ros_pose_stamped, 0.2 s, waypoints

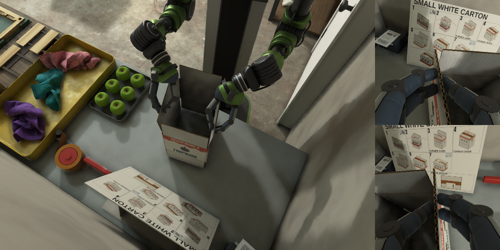R 496 -150 299, 74 10 -66, 4 -99 -11, 0, tips 0 -9 145, 12 6 147, -12 7 146. L 519 37 298, 79 -18 -58, -18 -98 7, 0, tips 0 10 145, 12 -7 147, -12 -5 145. Base. Camera 890 47 1062, -42 -12 -90, -26 97 -1
right_pose: {position: {x: 0.4957, y: -0.1495, z: 0.2990}, orientation: {x: -0.912, y: 0.006, z: -0.406, w: 0.058}}
right_gripper: {position: 0.0000}
right_thumb: {thumb_x: 0.0000, thumb_y: -0.0091, thumb_z: 0.1450}
right_index: {index_x: 0.0115, index_y: 0.0065, index_z: 0.1468}
right_middle: {middle_x: -0.0115, middle_y: 0.0066, middle_z: 0.1460}
left_pose: {position: {x: 0.5191, y: 0.0371, z: 0.2977}, orientation: {x: 0.888, y: -0.063, z: 0.450, w: 0.071}}
left_gripper: {position: 0.0000}
left_thumb: {thumb_x: 0.0000, thumb_y: 0.0102, thumb_z: 0.1454}
left_index: {index_x: 0.0115, index_y: -0.0071, index_z: 0.1468}
left_middle: {middle_x: -0.0115, middle_y: -0.0047, middle_z: 0.1450}
base: {forward: 0.0000, left: 0.0000, turn_left: 0.000}

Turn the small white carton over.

right_pose: {position: {x: 0.5037, y: -0.1629, z: 0.2982}, orientation: {x: -0.908, y: 0.061, z: -0.413, w: 0.042}}
right_gripper: {position: 0.0004}
right_thumb: {thumb_x: 0.0000, thumb_y: 0.0034, thumb_z: 0.1395}
right_index: {index_x: 0.0115, index_y: -0.0045, index_z: 0.1421}
right_middle: {middle_x: -0.0115, middle_y: -0.0002, middle_z: 0.1429}
left_pose: {position: {x: 0.5451, y: 0.0253, z: 0.2973}, orientation: {x: 0.881, y: -0.130, z: 0.442, w: 0.112}}
left_gripper: {position: 0.0005}
left_thumb: {thumb_x: 0.0000, thumb_y: -0.0027, thumb_z: 0.1396}
left_index: {index_x: 0.0115, index_y: 0.0039, index_z: 0.1422}
left_middle: {middle_x: -0.0115, middle_y: -0.0011, middle_z: 0.1442}
